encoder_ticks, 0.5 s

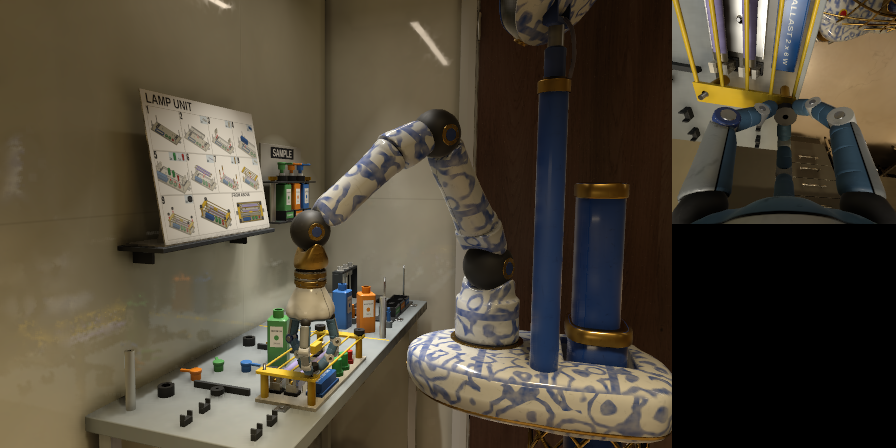R joints -62 27 -15 105 9 49 -118, 349 342 86, 0 0 -100, -94 34 0, 20, tips 0 -17 146, 17 10 146, -15 9 146. Torso joints 527. Base. Camera -34 1228 430, 35 -93 -8, -94 -35 0
1345,2353,1877,3245,2149,2608,710,20,0,-17,146,17,10,146,-15,9,146,527,0,0,2048

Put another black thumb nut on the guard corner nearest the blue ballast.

1340,2360,1871,3248,2156,2598,716,5,0,-3,139,-1,-1,136,1,1,138,527,0,0,2048
